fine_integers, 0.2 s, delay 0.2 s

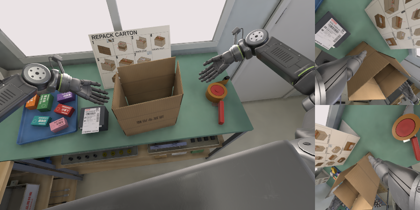R 519 -313 1114, 10 100 0, 8 0 -100, 25, tips 46 87 62, 22 120 81, 4 129 86, -15 122 82, -34 103 71. L 515 76 1114, -10 -100 0, -8 1 100, 24, tips 47 -87 62, 22 -119 84, 4 -129 86, -15 -121 82, -33 -103 71. Base. Head -15 59. Camera 123 -22 1565, 49 -13 -86, -26 -97 0
51879,-31349,111353,-15675,106,-1409,2486,4627,8714,6235,2205,12013,8119,373,12908,8571,-1509,12179,8211,-3373,10312,7140,51523,7628,111438,15609,-1436,-104,2402,4679,-8709,6219,2229,-11881,8375,383,-12861,8580,-1502,-12135,8166,-3324,-10323,7136,0,0,0,-2612,10346

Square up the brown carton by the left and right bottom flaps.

51449,-31030,111646,-15704,85,-1429,2485,4688,8708,6185,2204,11982,8144,389,12888,8576,-1505,12150,8247,-3375,10311,7142,51115,7999,111601,15602,-1442,-82,2372,4683,-8708,6219,2246,-12038,8115,395,-12861,8583,-1499,-12119,8185,-3360,-10273,7153,0,0,0,-2609,10347
